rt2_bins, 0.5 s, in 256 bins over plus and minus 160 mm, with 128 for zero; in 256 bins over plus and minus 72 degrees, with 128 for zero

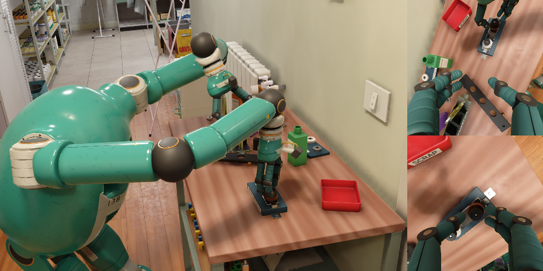R 566 51 64, 0 0 -100, -20 -98 0, 34, tips 0 -26 146, 12 25 147, -12 25 147. L 442 201 185, 41 -4 -91, -65 -71 -26, 46, tips 0 32 145, 12 -31 147, -12 -31 147. Base. Camera 752 -947 688, -31 85 -42, 95 31 -6

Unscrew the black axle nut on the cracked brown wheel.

0 128 128 123 128 128 120 199 128 131 127 128 126 128 128 126 128 128 128 128 128 128 128 161 128 128 128 128 128 128 128 128 128 128 128 128
